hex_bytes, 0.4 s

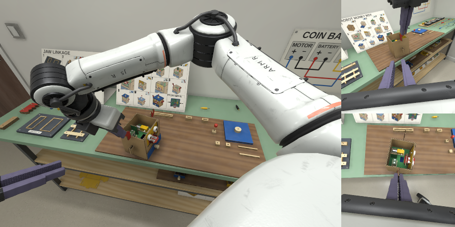R -163 366 335, 15 90 40, 94 0 -35, 4. L -322 400 229, 64 39 66, 72 0 -70, 20. Base. Head -39 40. Camera 558, 0 64 77, 100 0 0

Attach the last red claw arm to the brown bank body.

7388009777C880B858FFF800800800800800800D7D800800800800800
